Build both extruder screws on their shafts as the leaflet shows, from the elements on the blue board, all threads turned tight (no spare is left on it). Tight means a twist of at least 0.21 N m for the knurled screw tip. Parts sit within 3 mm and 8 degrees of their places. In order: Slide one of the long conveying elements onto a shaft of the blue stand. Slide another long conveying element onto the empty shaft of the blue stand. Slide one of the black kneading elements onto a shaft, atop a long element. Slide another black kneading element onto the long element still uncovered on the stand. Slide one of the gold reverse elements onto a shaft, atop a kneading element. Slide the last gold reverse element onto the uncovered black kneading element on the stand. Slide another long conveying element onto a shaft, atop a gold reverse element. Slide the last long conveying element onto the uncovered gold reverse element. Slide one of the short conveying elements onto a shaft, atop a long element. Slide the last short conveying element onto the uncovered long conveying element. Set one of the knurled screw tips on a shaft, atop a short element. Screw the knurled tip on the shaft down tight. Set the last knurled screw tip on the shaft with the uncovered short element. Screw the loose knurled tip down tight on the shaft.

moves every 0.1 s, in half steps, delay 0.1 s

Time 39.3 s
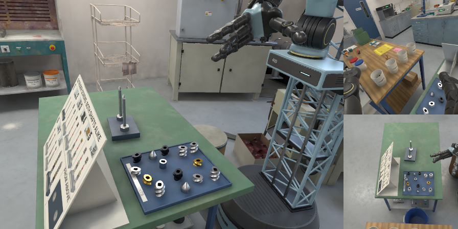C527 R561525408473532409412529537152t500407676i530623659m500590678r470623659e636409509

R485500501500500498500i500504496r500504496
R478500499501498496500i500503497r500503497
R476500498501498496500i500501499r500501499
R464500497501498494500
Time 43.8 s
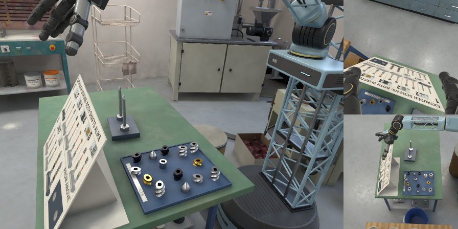C527 R438528396458582461433501575152t500407676i530625657m500590678r470625657e575470462

R567538512502514499500
R585548516502514500500e586436467
R592552520503512503500
R594556521505508505500
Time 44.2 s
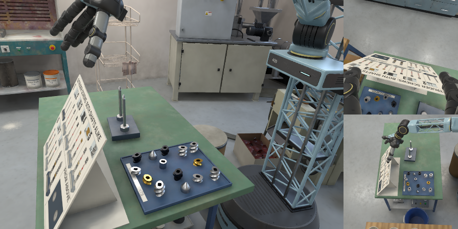C527 R449535398455582465440501580152t500407676i530625657m500590678r470625657e588458458

R596556519506504508500
R598560520508502508500
R598560522506498510500
R596560521503494511500
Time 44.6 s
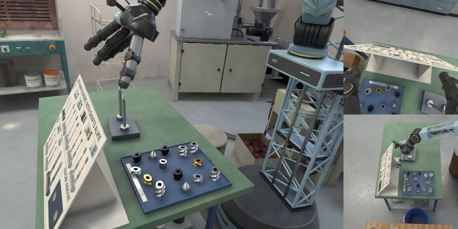C527 R468547403450581469443496582152t500407676i530625657m500590678r470625657e605446457

R591558524502492511500
R572544517502492509500
R549530510501494504500e497476538
R534522506500496502500e490484535
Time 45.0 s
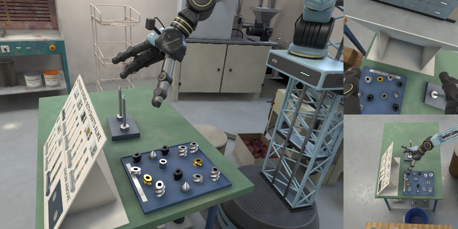C527 R486558407444577468440490579152t500407676i530625657m500590678r470625657e609436466

R531522508500496502500
R531520509500494502500
R531520509500494502500
R531520508498494501500
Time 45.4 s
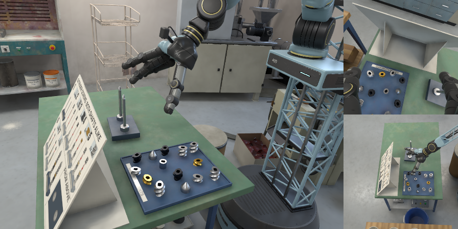C527 R493562408444575466438488577152t500407676i530625657m500590678r470625657e605433475

R531518508498494501500
R531518509495494503500e460496564
R531518508495494503500e464500555
R532518506496494501500
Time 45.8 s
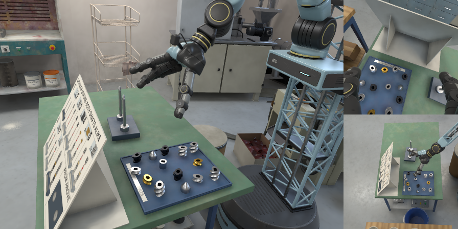C527 R499566410443574463435488575152t500407676i530625657m500590678r470625657e598431488

R531520508498494501500
R543528510496490501500e469506544
R558538514491488502500e463510551
R571544519489486502500e461514552
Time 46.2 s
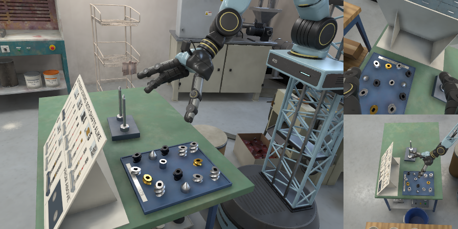C527 R506571412444572459432488572152t500407676i530625657m500590678r470625657e592432496

R577548521487484501500e453522559
R576548518486484499500e444530563
R562542515486486497500e444532561
R546530513486490497500e455528551
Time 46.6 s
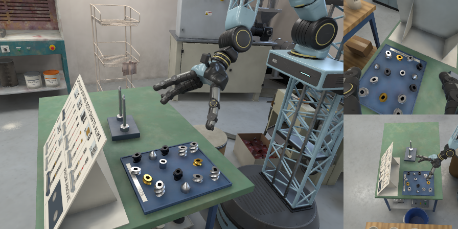C527 R521580415448568448425493566152t500407676i530625657m500590678r470625657e583435506

R531520508490492498500e468522538
R521514505495494497500e477518527
R516510504497496497500
R513508505497498497500
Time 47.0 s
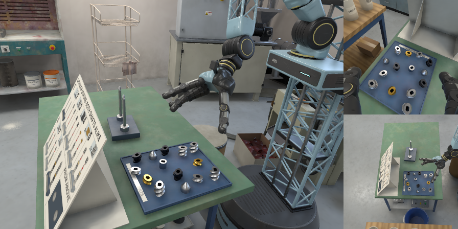C527 R528585417452565441421498562152t500407676i530625657m500590678r470625657e577439513

R510506502496498499500
hold
hold
R500500500
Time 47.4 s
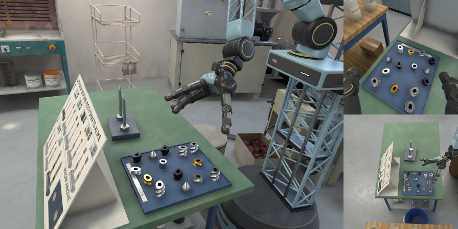C527 R530586418453564439421500561152t500407676i530625657m500590678r470625657e574441516

hold
R498502501t500504500m500496500
R497506503t500507500m500493500
R497508505t500510500m500490500
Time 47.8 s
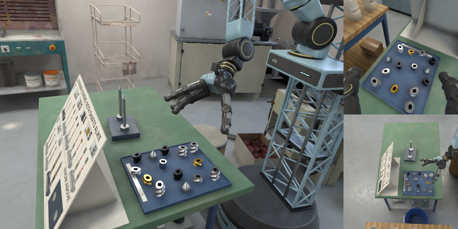C527 R530586418453564439421500561152t500410676i530625657m500588678r470625657e574441516

R497508505t500510500m500490500
R495508505500498500500t500510499m500490499
R495508505t500508499m500490499
R494510507t500507500m500490500
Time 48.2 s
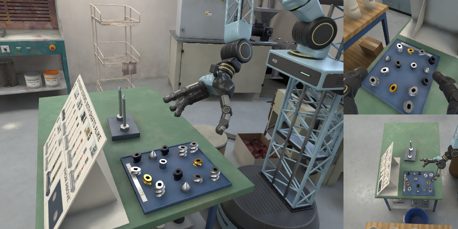C527 R529588419454564439420500560129t500422676i530625657m500574678r470625657e572443517

R494514509t500506500m500490500
R491518510500498500500t500507500m500489500
R489518510t500508500m500488500
R489518510500498500500t500508500m500488500
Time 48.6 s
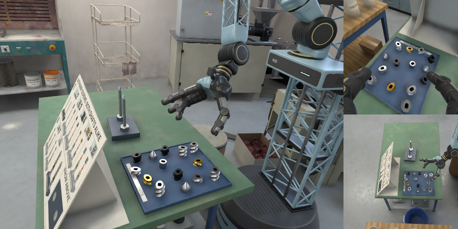C527 R528591420454564439420500560109t500429676i530625657m500562678r470625657e570445519

R491518510t500508499m500488500
R491520510500498500500t500508500m500489500
R491520512t500509500m500489500
R491522512500498500500t500509500m500488500
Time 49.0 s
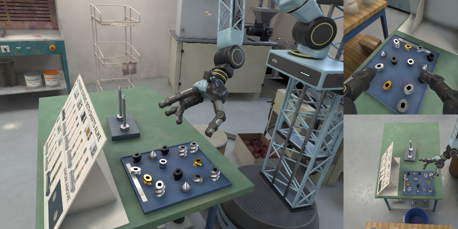C527 R526595422455564438419500559087t500438676i530625657m500548678r470625657e566449521

R491522510500498500500t500510500m500488500
R491522510t500509500m500488500
R489522510500498500500t500510500m500495500
R489522510t500510500m500495500
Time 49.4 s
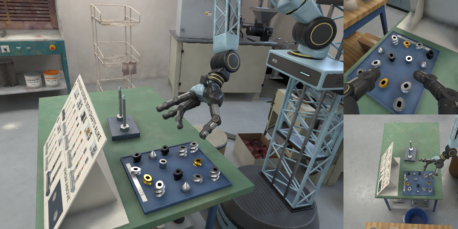C527 R524599424456565438418500558063t500448676i530625657m500534678r470625657e563453523

R491522510500498500500t500511500m500497500
R494520509500498500500t500512500
R494518507t500512500
R495516505500498500500t500503499i500499501m500494499r500499501
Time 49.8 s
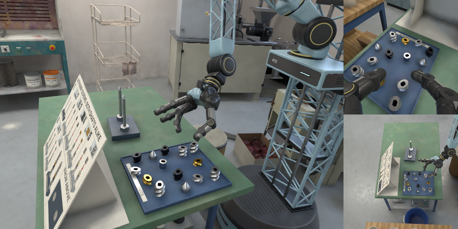C527 R522604426457564437417500556047t500460676i530625657m500530678r470625657e559458525

R497516505t500508498i500494505m500484496r500494505
R497516505t500503500i500501500m500501500r500501500
R497516505t500504500i500501499m500499500r500501499
R497514503t500501501i500503497m500509502r500503497
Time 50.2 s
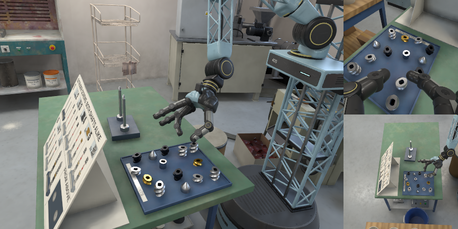C527 R521607427457565437417500556033t500467675i530622659m500523677r470622659e557461527

R497510503
R500508502
R500508500500498500500
R500508500
